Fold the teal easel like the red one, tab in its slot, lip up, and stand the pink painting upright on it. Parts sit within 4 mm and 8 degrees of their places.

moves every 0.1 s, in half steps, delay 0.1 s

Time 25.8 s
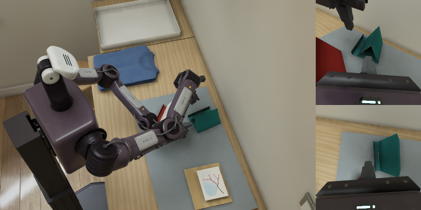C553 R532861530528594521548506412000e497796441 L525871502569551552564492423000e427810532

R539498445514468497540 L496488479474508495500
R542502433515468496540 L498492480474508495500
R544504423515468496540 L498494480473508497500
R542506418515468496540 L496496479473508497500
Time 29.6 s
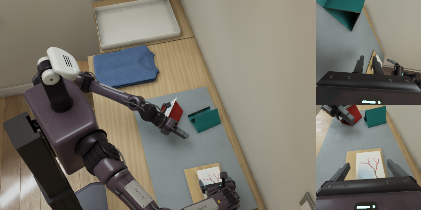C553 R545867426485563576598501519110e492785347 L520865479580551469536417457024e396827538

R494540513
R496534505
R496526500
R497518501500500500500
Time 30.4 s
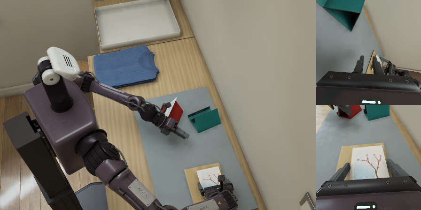C553 R545878428485563576598500520110e493791351 L520865479580551469536417457024e396827538

R496496500500500500491
hold
hold
hold
hold
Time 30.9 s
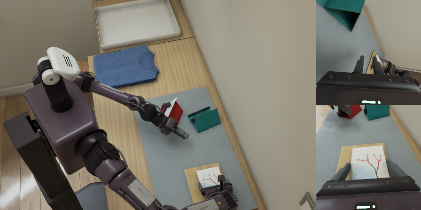C553 R545878428485563576598500520104e493791351 L520865479580551469536417457024e396827538

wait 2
R498492499
R498482499
R497470501
R494458504 L496496498498500499500
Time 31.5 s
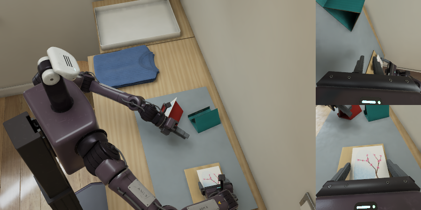C553 R545875428485563576598500520104e493789350 L520865479580551469536417457024e396827538

R491438520506496507500 L490486489490504498500
R484428541511490514500 L482476477483506495500
R477442568514488517500 L475468463478508495500
R474466585516488518500 L472460449475508493500
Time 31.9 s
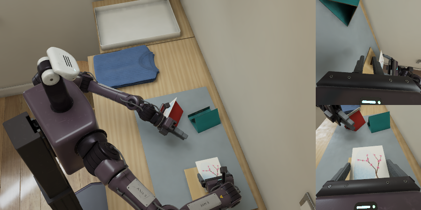C553 R543862437475556579596507525104e495789352 L517860474580545460532412465024e393828538

R473484588516488518500 L480458441473508493500
R475492583516488518500 L489466441475510493500
R481498555511490514500 L501478452481508494500
R489498526508494508500 L509492469486504496500
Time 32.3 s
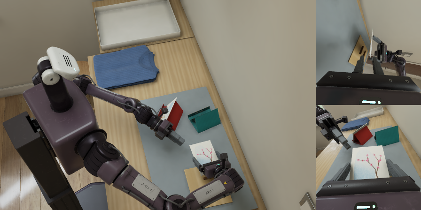C553 R538860453461543582592516535104e501795364 L515853462579533448526405480024e393830534

R494498508505498504500 L506498485
hold
hold
hold
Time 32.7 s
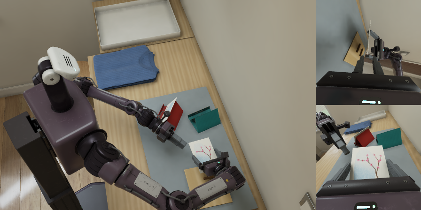C553 R538860454460540582592517536104e502796366 L516853460579531447525405483024e394831533

hold
L498500499
L501500498
L504502495501502498500
L513504490
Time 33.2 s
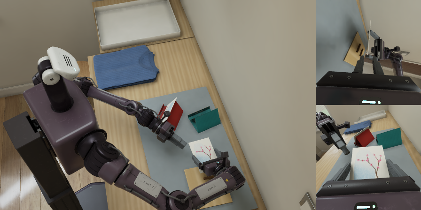C553 R538860454460540582592517536104e502796366 L516853460579531447525405483024e394831533

L524508484503502499500
L529510482
L526510481
L518508484
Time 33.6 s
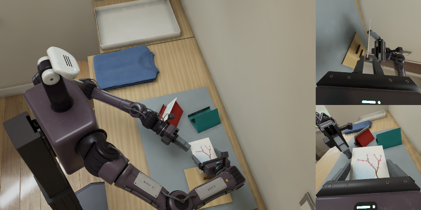C553 R538860454460540582592517536104e502796366 L522856456578531446524405481024e401831528

L511504490
L504500495
hold
hold
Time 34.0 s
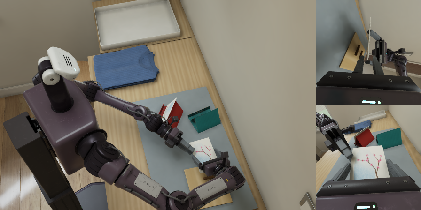C553 R538860454460540582592517536104e502796366 L525857454578531446524405481024e403831527

L497498501500500500476
hold
hold
L497498501
hold
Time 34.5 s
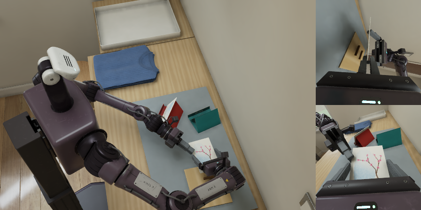C553 R538860454460540582592517536104e502796366 L525857454578531446524405481001e403831527

hold
R496498500500500500510
hold
hold
hold
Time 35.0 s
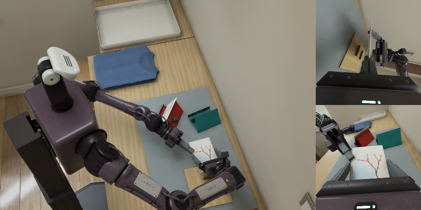C553 R538860454460540582592517536109e502796366 L525857454578531446525405481001e403831527

L497498501
hold
hold
R499492497
R501484494
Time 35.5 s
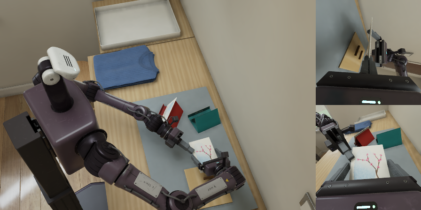C553 R538860454460540582591517536110e502796366 L525857454578531446524405481001e403831527

R505472489
R509464484 L498498504499498502500
R510464487 L503492519495490511500
R506470492 L509484534490480522500
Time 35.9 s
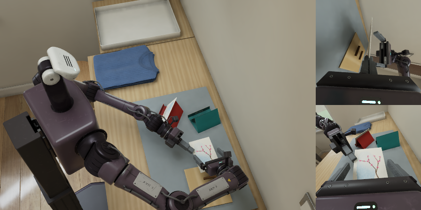C553 R540853451460540582592517536110e502792364 L526856456579533448528406483001e403831527

R503478497 L517474557489476526500
R501486498499502497500 L523464573490476524500
R500490500 L527458584490474522500
R497492501 L528458586490472522500
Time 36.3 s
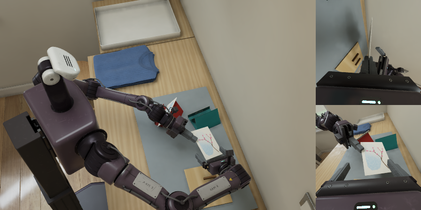C553 R542850450461541582592517535110e502791363 L531850471580544460548412498001e405829529

L529456589489472521500
R497496503500502500500 L529458589489472519500
L528460586490470518500
R497496501499502497500 L525462583489468515500
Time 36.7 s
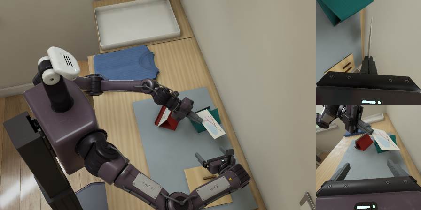C553 R542850451462541583592517535110e502791363 L538841491580554474559421517001e411824531

R497494501 L522466575490468513500
L520470570490466513500
R497496501500502500500 L520474565489466510500
R497496501 L518478558490466509500
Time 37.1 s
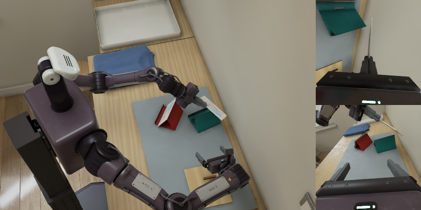C553 R542849451463542583593516533110e501791362 L543834507579560490559429539001e417821531

R496496500499502497500 L513484551491466507500
R496496500 L510486543491466505500
R497496501 L506492535490464502500
R497496501500502500500 L506496527491464500500
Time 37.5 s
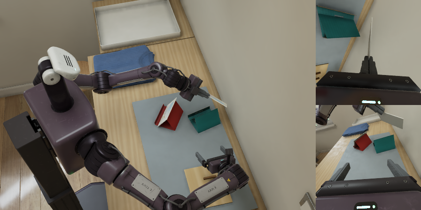C553 R542849451464542583593515533110e501791361 L546832516577563506548435559001e421819529

R497496501499502497500 L503504519492464499500
R497498501499502497500 L499506513493464497500
R496498500 L494512504493464497500
R496498500500502500500 L493516497492464494500
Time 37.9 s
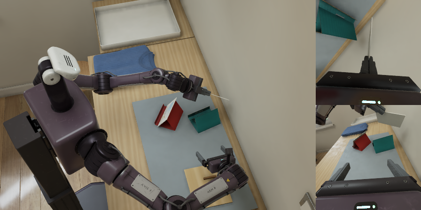C553 R543849451466543583594514531110e500791360 L547833520574564521532439572001e421819528

R497496501499504497500 L490520489492466492500
L487524484493466491500
R496498500 L486528477494466489500
R497498501501502498500 L485532474495466487500
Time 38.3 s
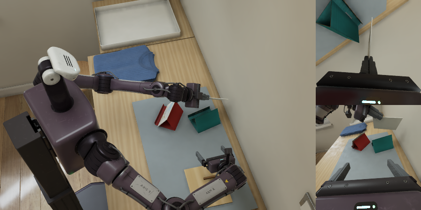C553 R543848451468544584595514529110e499791358 L545840516569561539504443582001e423818528

R497498501499504497500 L484532471496468485500
R496498498499504497500 L483534469496468485500
L481534472496468483500
R497498501499502497500 L484530478496472483500
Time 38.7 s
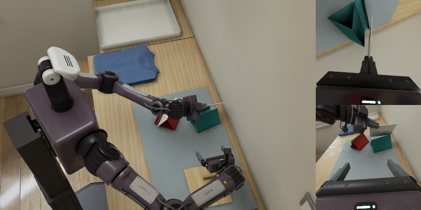C553 R543848451470545584595512527110e498790356 L542848509565554554477446581001e429814525

L490520489497478486500
R497498503500502500500 L493510497498486490500
R496498500500502500500
hold
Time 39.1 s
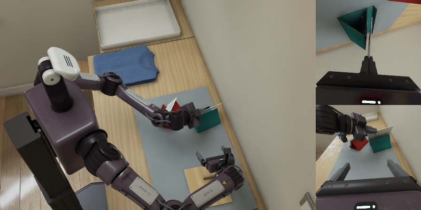C553 R543849451472545585596512526110e497790356 L541851507562550560464450579001e432813522

R496498500 L496498500500500500500
hold
L497500501
L497508503500498500500
